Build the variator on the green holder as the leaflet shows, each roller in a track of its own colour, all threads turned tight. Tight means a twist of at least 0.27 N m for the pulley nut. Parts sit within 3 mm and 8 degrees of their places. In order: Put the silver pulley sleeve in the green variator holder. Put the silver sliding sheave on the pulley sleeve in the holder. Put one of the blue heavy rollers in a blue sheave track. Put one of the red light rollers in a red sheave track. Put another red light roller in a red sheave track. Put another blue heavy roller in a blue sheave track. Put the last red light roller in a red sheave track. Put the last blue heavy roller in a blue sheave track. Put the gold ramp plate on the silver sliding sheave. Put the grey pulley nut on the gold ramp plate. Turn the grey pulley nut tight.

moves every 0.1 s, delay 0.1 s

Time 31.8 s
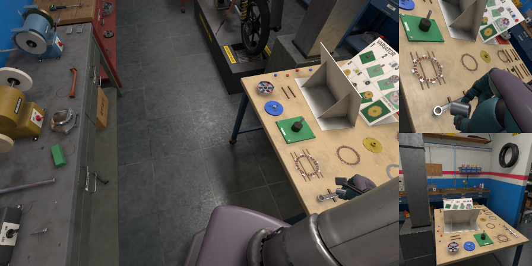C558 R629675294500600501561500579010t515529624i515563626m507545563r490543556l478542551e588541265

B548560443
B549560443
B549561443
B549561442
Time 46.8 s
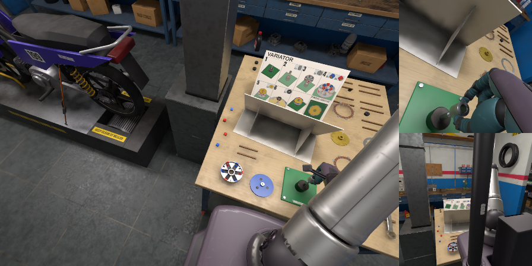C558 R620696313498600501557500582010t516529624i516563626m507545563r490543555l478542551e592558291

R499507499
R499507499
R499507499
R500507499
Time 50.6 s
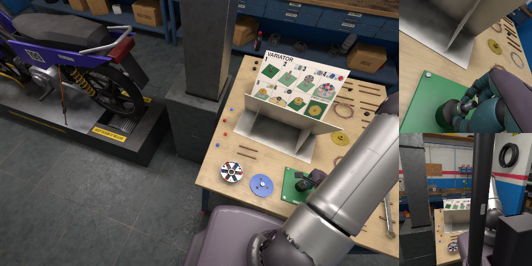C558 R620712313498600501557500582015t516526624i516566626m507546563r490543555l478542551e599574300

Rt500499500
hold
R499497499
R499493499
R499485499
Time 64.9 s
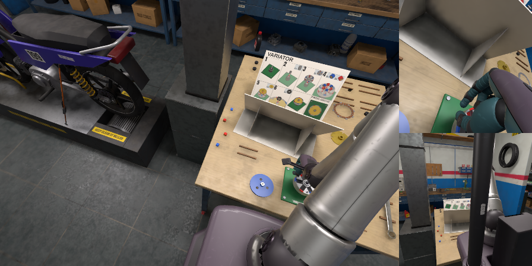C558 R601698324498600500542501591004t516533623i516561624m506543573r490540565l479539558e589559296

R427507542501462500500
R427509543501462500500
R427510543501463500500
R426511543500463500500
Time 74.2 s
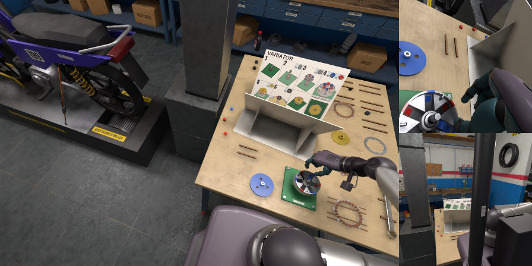C558 R619695324500600500438500578014t514526624i516567626m506543572r490540564l478539557e632612222

R442494547500523500500m500500502r500500502e499444563
R439503547500524500500l500500501e488428589
R444508540501521500500l500500501e474422600
R452510531501517500500e457422607
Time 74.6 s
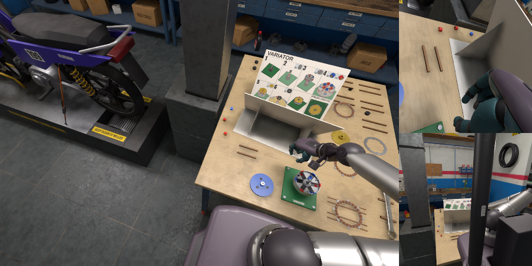C558 R603694338500600498458502591013t515527624i515567625m506543574r490540566l479539559e632595240

R460509524501514500500e440428608
R466508521501513500500e430441602
R466508524501514500500e423457597
R462511529502517499500e420475590
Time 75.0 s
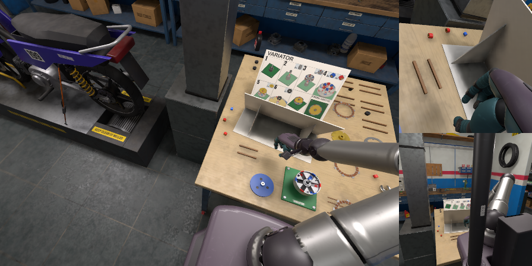C558 R590697346499600498473501596013t515527624i515567625m506543574r490540566l479539560e618573272

R456514533501519499500e415488585
R450517537501521498500e407498580
R445519541500523498500
R440519544500524498500
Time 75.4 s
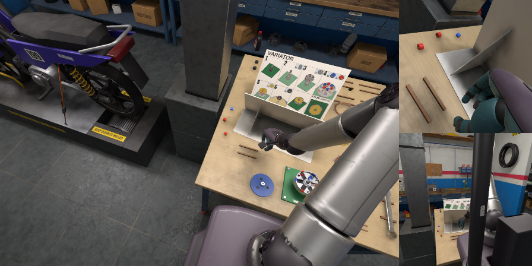C558 R576702356499600499493501600013t515527624i515567625m506543574r490540566l479539560e593567299

R436519546500525499500
R435517548500525499500
R434516549500525499500
R438513547500524499500
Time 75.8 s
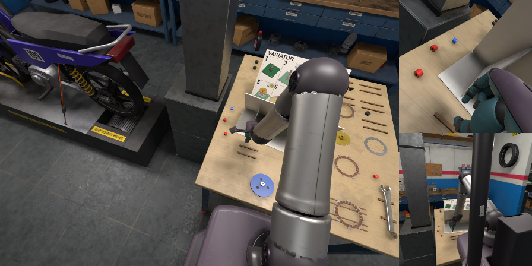C558 R558708371499600499520501598013t515527624i515567625m506543574r490540566l479539560e560571317

R443510543501522499500
R453505534501517500500
R464502525501511500500
R477500515501506500500
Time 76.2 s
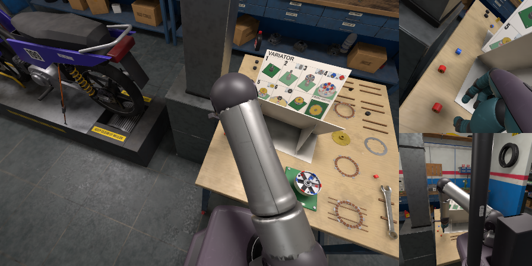C558 R542711384500600499542501591013t515527624i515567625m506543574r490540566l479539560e521581318

hold
hold
hold
hold
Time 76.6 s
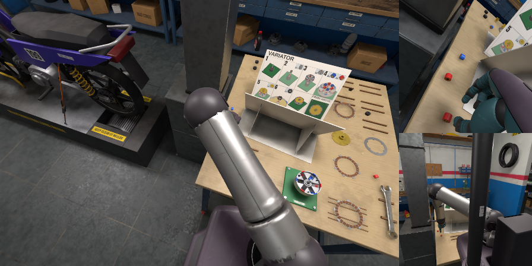C558 R538711387500600500545500589013t515527624i515567625m506543574r490540566l479539560e506587314

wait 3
R502499498
R503499497
hold
R502499498
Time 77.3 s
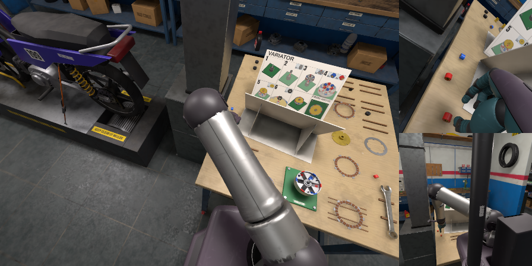C558 R538711387500600500545500589013t515527624i515567625m506543574r490540566l479539560e506588314

hold
hold
R501504498
R501509497500500501500
R501518497
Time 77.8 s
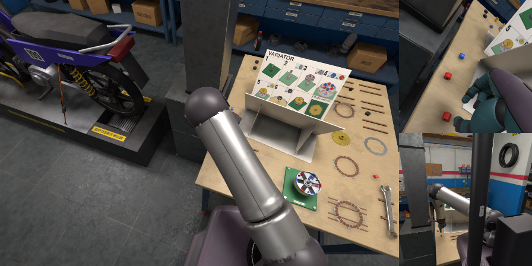C558 R538712387500600500545500589013t515527624i515567625m506543574r490540566l479539560e507587315

R501525497
R502529497
R501528497t500504500i500497500
R501521498
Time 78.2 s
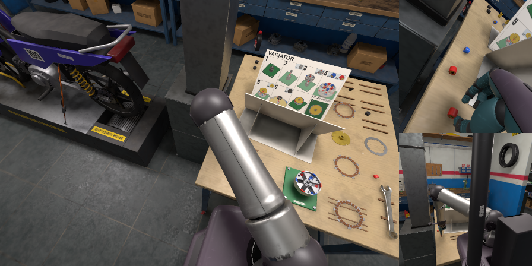C558 R539719386500600500545500589013t515527624i515567625m506543574r490540566l479539560e510591318

R501514498t500504500i500496500
R501507498t500504500i500496500
Ri500496500
R500501498t500503500i500496500
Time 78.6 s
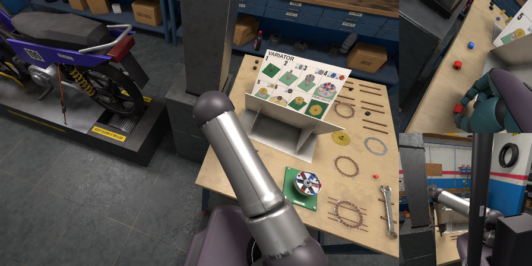C558 R539724386500600500545500589005t515533624i515562625m506543574r490540566l479539560e511596320

Rt500504500i500496500
Rt500501500i500499500
Rt501503499i501496499m500500498r500500498l500500498
Rm500500497r500500497
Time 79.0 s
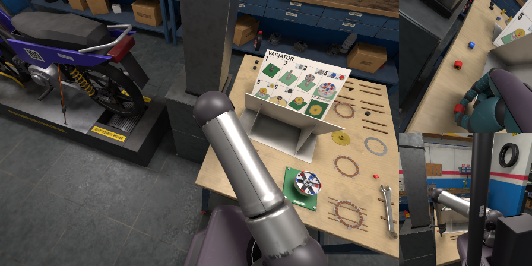C558 R539724386500600500545500589003t515534625i515560626m506543574r490540566l479539560e511596320

R501497499t501505499i501494499m500500497r500500497l501500497
R501493498i500495499m500500497r500500497
R504485496t500506499m500500497r500501498l501501498
R509477493r500501498
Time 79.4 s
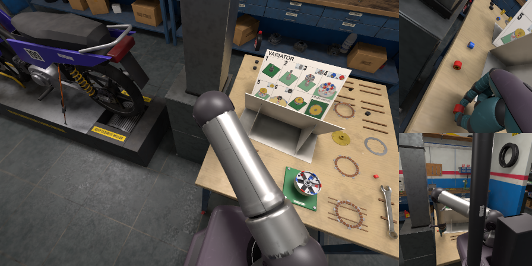C558 R539723386500600500545500589003t515534625i516559626m507543570r490540562l479539556e511595320

R519471485
R532468476
R546469465500499500500
R556470457500498500500
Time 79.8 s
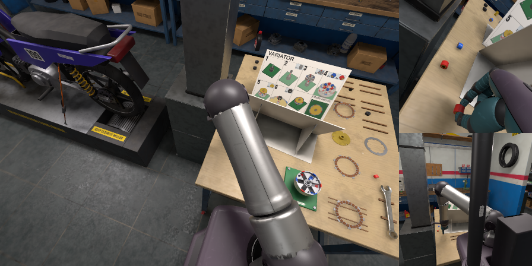C558 R545715381500600500545500589002t515534625i516559626m507543569r490541561l479540555e518586319

R562473451500497500500
R565473448500496501500
R566474446500496501500
R566475445500496501500
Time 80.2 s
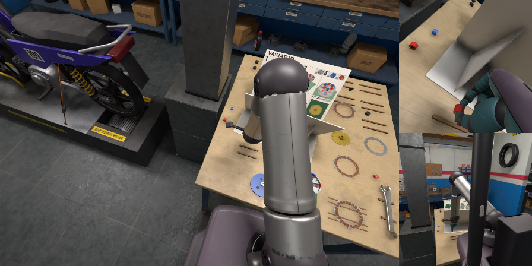C558 R564707367500600500542500591002t515534625i516559626m507543569r490541561l479540555e543572318

R566475445
R566476444500497500500
R566476444500497500500
R566478443500496500500
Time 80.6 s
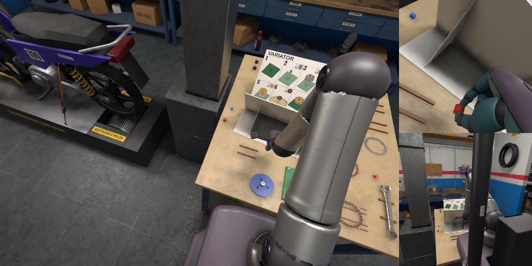C558 R584699350500600500539500592002t515534625i516559626m507543569r490541561l479540555e568562309

R566479443500496501500
R566481442500496501500
R565486440500496500500
R563491440500496500500
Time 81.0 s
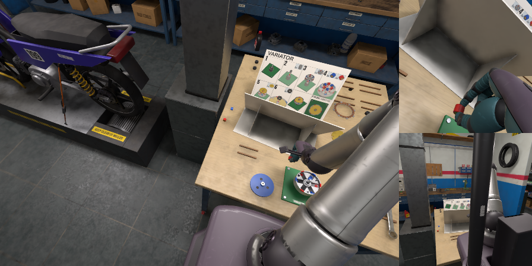C558 R604693333500600500535500594002t515534625i516559626m507543569r490541561l479540555e589556292

R557499443500495500500
R549505449500495500500
R536510460
R523511472500497500500
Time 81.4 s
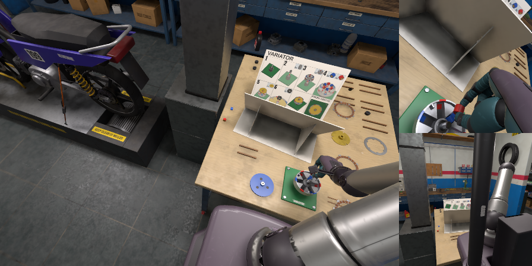C558 R622692316500600500531500595002t515534625i516559626m507543569r490541561l479540555e605556270

R511508484
hold
hold
hold
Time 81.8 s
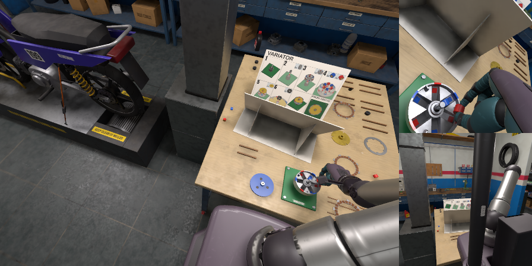C558 R626695311500600500529500596002t515534625i516559626m507543569r490541561l479540555e611559263

R500500499
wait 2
R500503499
R500508499500501499500
R500517499
R500523499500502500500
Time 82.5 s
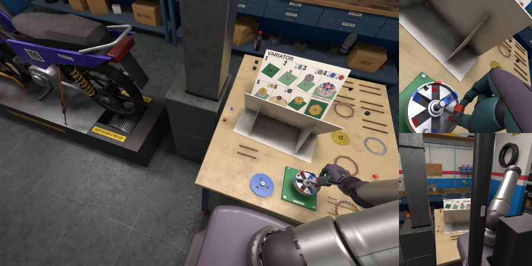C558 R626696311500600500529500596002t515534625i516559626m507543569r490541561l479540555e611560263

R499527499
R499526498t501504499i501496499m500500499l500500499
R499520499t500501500i500499500l500500499
R500513499t500499500i500501500m500500501l500500501
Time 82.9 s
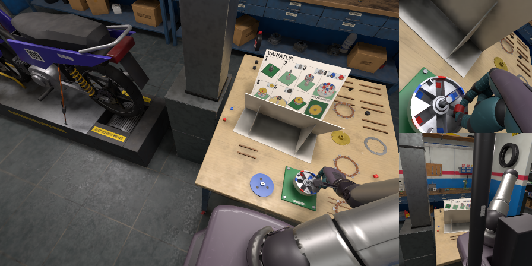C558 R626704311500600500530500595002t515534625i516560626m507543569r490541561l479540555e615566268

R499507499t500497500i500503500m500500501l500500501
R499503499t500496500i499504500
Ri499504500
hold
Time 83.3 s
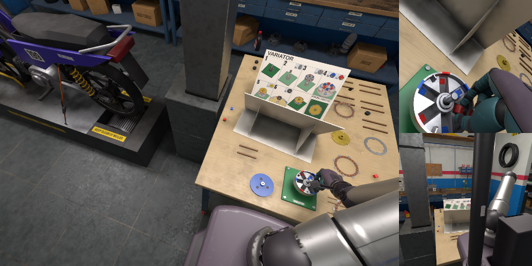C558 R626707311500600500531500595006t515531625i516561626m507544569r490541561l478540555e616569270

Ri499504500
Ri499505501
R500499499i499505501
R500495500i499506501
R500489500t500498500
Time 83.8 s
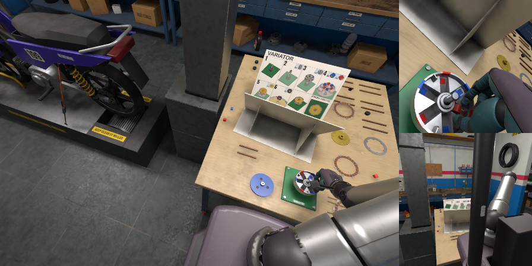C558 R626707311500600500530500595008t515530625i515562625m507544569r490541561l478540555e617569270

R497479504t500499500
R494472509t500497500i499508500m500500501r500500501l501500501
R485469519m500500502r500500502l500500502
R476471529t500499500i500500499r500499503
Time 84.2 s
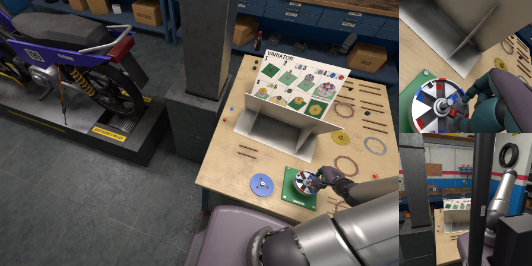C558 R625701312500600500531500595014t515528625i515569626m507543570r490541561l479540556e614565269

R466477541i500497500m500500502r500499503l500500502
R459483550i500496500m500500502r500500502
R454489555m499500502r500500502
R452492557500501500500m499500502l500499501
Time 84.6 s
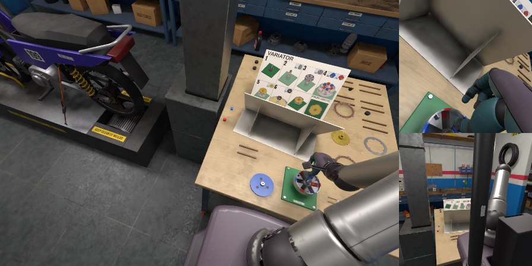C558 R616694325500600500531500595013t515527625i515567626m507543572r490540565l478540558e604558276

R450494557
R449495556
R448497555l501500501
R447499553
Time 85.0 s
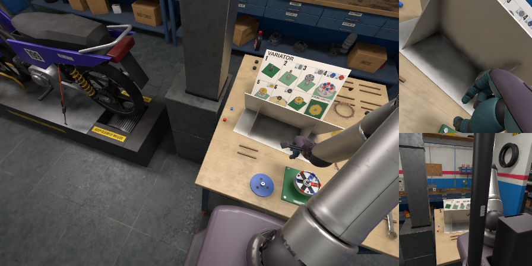C558 R601693343500600500531501595013t515527625i515567626m506543574r490540566l478539559e590556291

R445502551
R443505550501501499500
R442509547
R440512545
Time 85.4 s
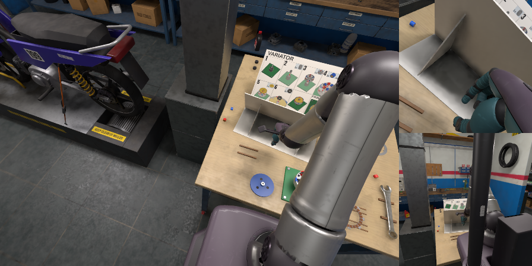C558 R584694359500600500532500595013t515527625i515567626m506543574r490540566l479539560e573558304

R440516541
R439520538500501500500
R440525536
R442528537
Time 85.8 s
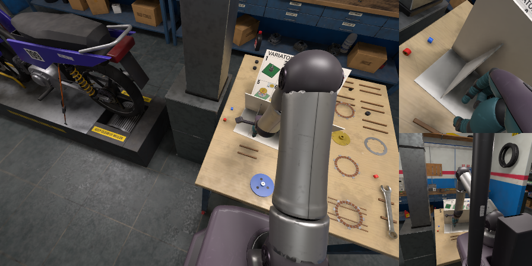C558 R566699372500600500533500594013t515527625i515567626m506543574r490540566l479539560e552564314

R446529540
R451527544
R458522551501501500500
R465516557
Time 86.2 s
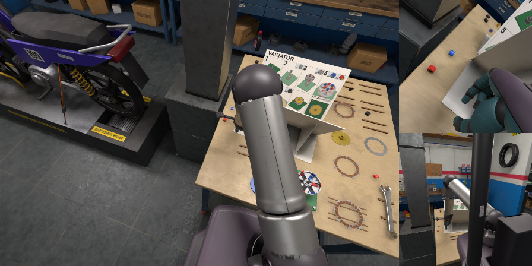C558 R549708385500600499533501594013t515527625i515567626m506543574r490540566l479539560e532576319

R472509558
R479503555
R486499544
R491498531
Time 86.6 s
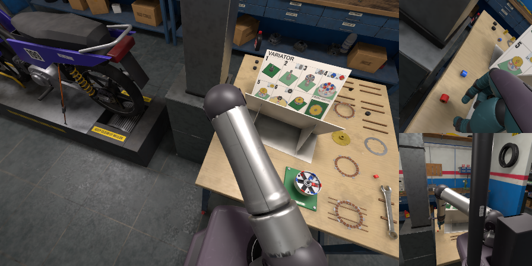C558 R541711403500600500534500594013t515527625i515567626m506543574r490540566l479539560e518591321

R495498518
R498498508
hold
hold
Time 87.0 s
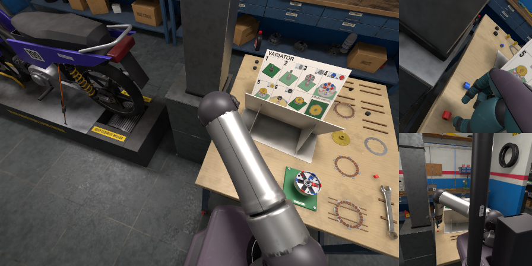C558 R539711410500600500534500594013t515527625i515567626m506543574r490540566l479539560e514598322

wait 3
R501503498
R501509498500499500500
R501518497500498500500
R502525497500497500500
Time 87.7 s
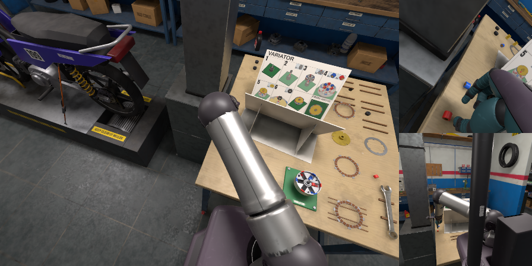C558 R539713410500600500534500594013t515527625i515567626m506543574r490540566l479539560e514599322

R501528497500497500500
R501527498t500506500i500494500
R501521498
R501514499t500507500i501494500
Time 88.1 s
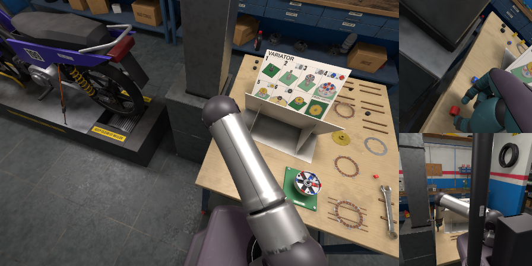C558 R539721409500600500531500595009t515530625i515564626m506543574r490540566l479539560e517604324

Rt500506500i501494500
R500503499t500506500i501494500
Rt501504498i501496498l500500499
Rt501505498i501495498m500500497r500501498l500500497
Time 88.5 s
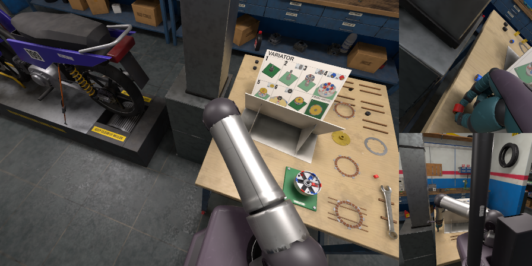C558 R539724409500600500531500595002t515534626i516560627m506543574r490540566l479539560e517607325

Rr500500497
Rm501500497r500500497l500500497
Rm500500497r500500497
R501497498
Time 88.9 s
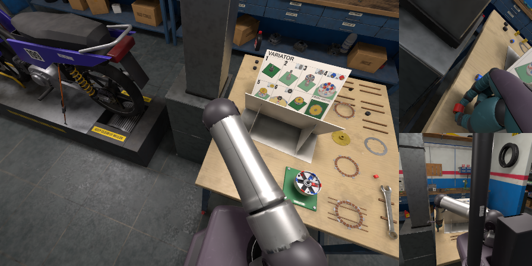C558 R539724409500600500531500595002t515534625i516560626m506544571r490540563l479539556e517607325

R501493498
R502485496m500500499r500501499l500501499
R504478492500501500500
R508471481500504500500
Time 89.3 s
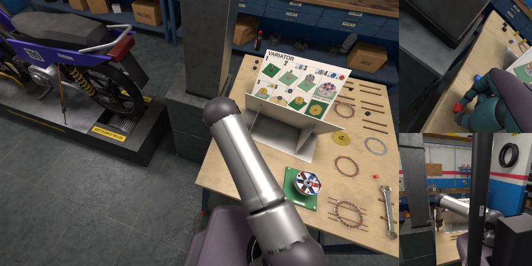C558 R540722409500600500531500595003t515534625i516560626m506544569r490541561l478540555e517606324

R513468469500507500500
R521468454500511500500
R528470442500514500500
R533472434500516500500
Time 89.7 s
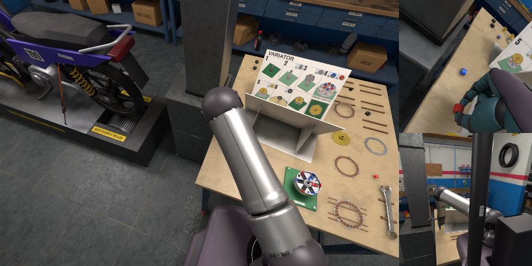C558 R544713399500600500538500592003t515534625i516560626m506544568r490541561l478540555e516594321

R537474430500517500500
R541475430499519500500
R544476431499520500500
R548477433499521500500
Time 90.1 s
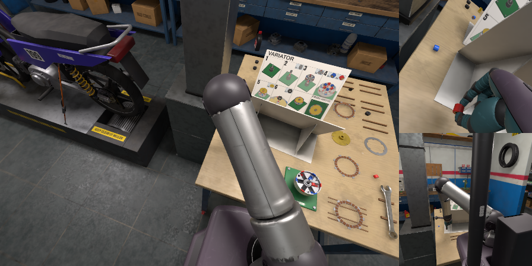C558 R555705379500600500555500584003t515534625i516560626m506544568r490541561l478540555e517579316

R552478435500522500500
R556480438500523500500
R559482441500523500500
R562486444499523500500
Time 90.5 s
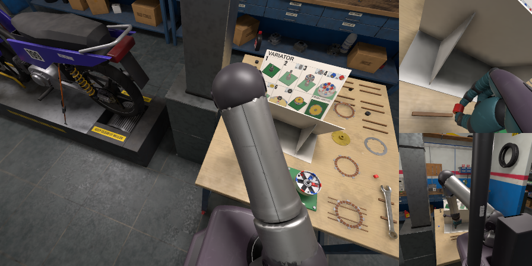C558 R571698359500600500573500569003t515534625i516560626m506544568r490541561l478540555e521569312

R564488446499522500500t502505498i500495498m500500499
R566491447499522500500
R567494448500521500500
R567497447500520499500
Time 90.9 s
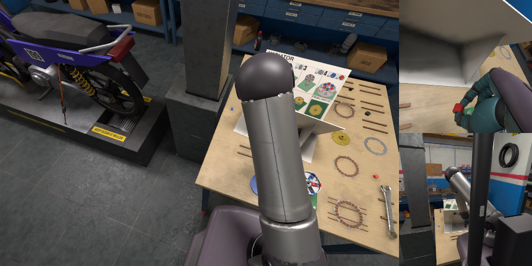C558 R590694343500600500587500549003t516534624i516559625m506544568r490541561l478540555e531564311

R565499447500518499500
R559501449500516500500
R552502454500514500500
R540502462500510500500
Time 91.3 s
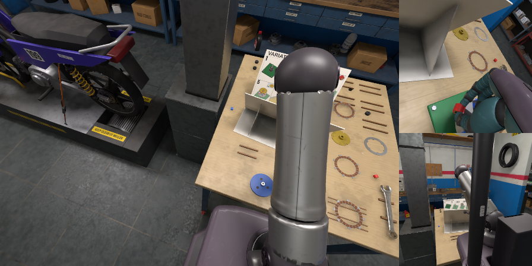C558 R610694327500600500595500532003t516534624i516559625m506544568r490541561l478540555e548562312

R528502472500507500500
R516501483
hold
Rt500505499
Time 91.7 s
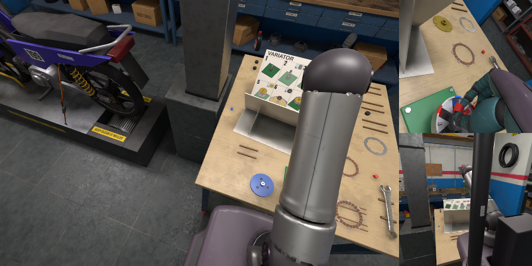C558 R618695319500600500597500524003t516534624i516559625m506544568r490541561l478540555e560561311

hold
hold
R499504499500499500500
R499509498500497500500
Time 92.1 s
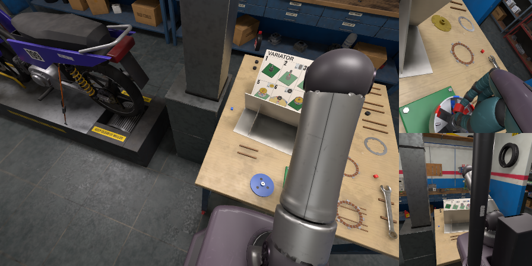C558 R619695319500600500597500524003t516534624i516559625m506544568r490541561l478540555e561561310

R499517498500496500500
R499523498500495500500
R499526498500496500500
R499526498500496500500t500504499i501497499
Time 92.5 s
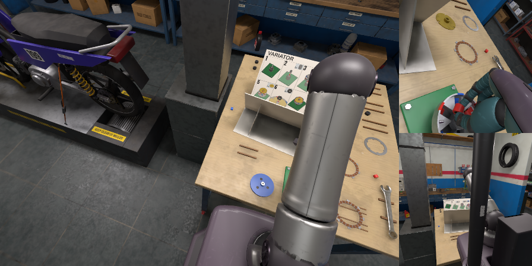C558 R619699319500600500596500527003t516534624i516559625m506544568r490541561l478540555e565564312

R499520498t500501500i500499500
R500514498t500499500i500501500
Rt500497500i499503500
hold
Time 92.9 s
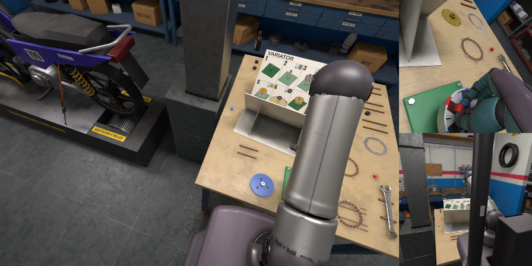C558 R618707318500600500595500530005t515533625i516560625m506544568r490541561l478540555e570570315

R500501499
Rt500499500m500500502r500500502l500500502
Rm500499503
Rm500499503r500500502
Rm500500502r500500502l500500501
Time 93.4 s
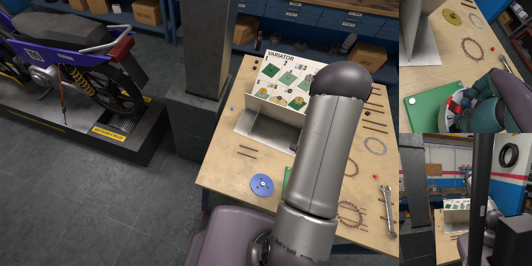C558 R618707318500600500595500530007t515531625i515562625m506543569r490541562l478540556e570571315

Rm500501502
R500500500r500499501l500499501
R499500500i500501500
Rl501499501
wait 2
